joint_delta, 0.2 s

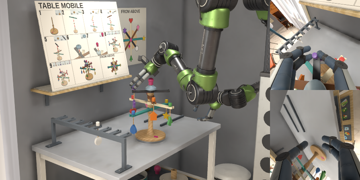R joints -66 -40 112 -88 -73 -61, 327 -140 870, 70 3 -72, -70 26 -67, 37, tips 0 -28 145, 12 27 147, -12 26 147. L joints -32 5 113 -23 -80 135, 547 106 1030, 40 64 -66, 62 -72 -32, 12, tips 0 13 145, 12 -20 147, -12 -12 145. Torso joints 697. Base. Camera -534 1478 1405, 60 -77 -22, -79 -62 0

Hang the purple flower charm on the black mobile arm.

R500500500500500500499t500500500i500501500m500500500 L493494500496503509488t500493498i500500500m501510496 B500500500
